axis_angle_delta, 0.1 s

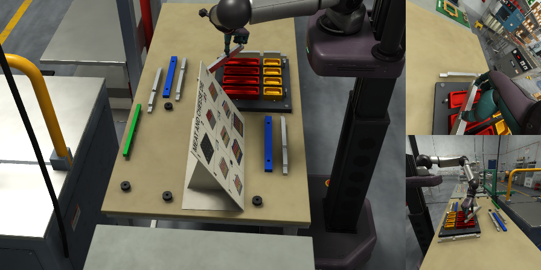R 397 -261 966, 1 0 -100, -57 -82 0, 45, tips 15 3 125, 15 83 125, 6 45 63, -10 43 56, -22 42 51. Base. Camera 342 1354 2058, 9 -71 -70, -100 -9 -3

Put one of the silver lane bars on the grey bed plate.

position: -3.6 4.9 0.0; rotation: 0.05 0.01 -1.00 13.0; gripper: 3.0; thumb: 0.1 3.1 -0.3; index: 0.3 -3.0 -0.6; middle: 0.0 0.0 0.0; ring: 0.0 0.0 0.0; little: 0.1 -0.1 0.0
base: 0.0 0.0 0.0
